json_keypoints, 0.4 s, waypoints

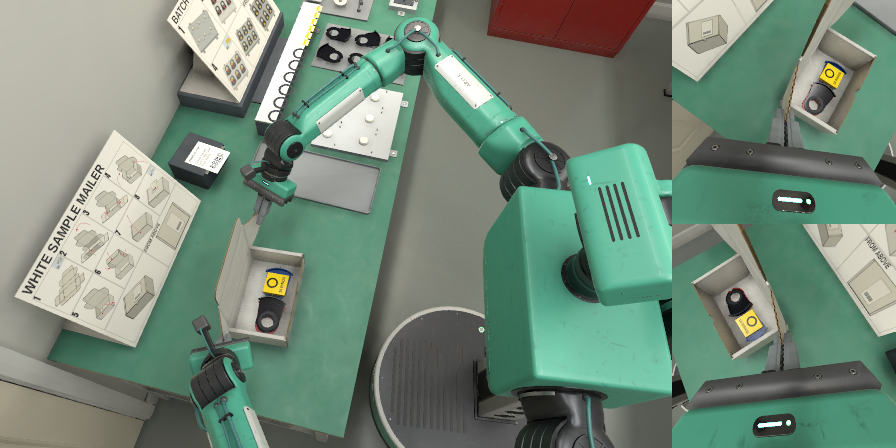R 647 -209 153, 28 52 -81, 89 -45 2, 2. L 662 88 151, 22 -54 -81, -94 -35 -2, 2. Base. Camera 426 306 1143, 3 -47 -88, -99 -11 2
{"right": {"points": [613.2, -270.8, 249.7, 636.9, -203.9, 152.2, 656.8, -213.9, 152.8]}, "left": {"points": [635.6, 152.4, 248.6, 651.4, 83.9, 150.8, 672.3, 91.6, 151.3]}, "base": [0.0, 0.0, 0.000]}

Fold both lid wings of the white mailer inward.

{"right": {"points": [572.7, -249.7, 242.9, 621.7, -191.2, 149.8, 636.2, -205.5, 150.6]}, "left": {"points": [593.7, 134.7, 242.1, 635.8, 72.9, 147.7, 651.6, 85.4, 148.7]}, "base": [0.1, 0.1, 0.000]}
